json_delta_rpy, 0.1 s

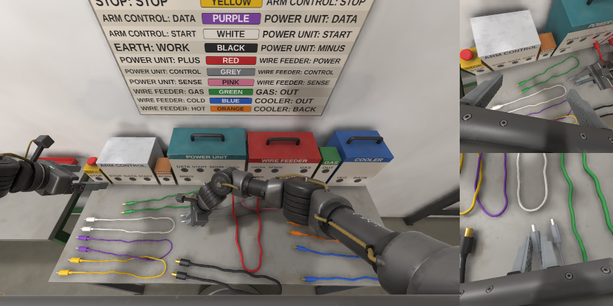R 412 160 40, -8 49 -87, 99 16 0, 15. L 440 416 315, 50 -28 -82, -48 -88 0, 110. Base. Head 0 51. Camera 126 1 820, 62 0 -78, 0 -100 0

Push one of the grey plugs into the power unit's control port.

{"right": {"position": {"x": 4.0, "y": -6.6, "z": 6.7}, "rotation": {"roll": -0.1, "pitch": -0.1, "yaw": -4.3}, "grip": 0.00}}
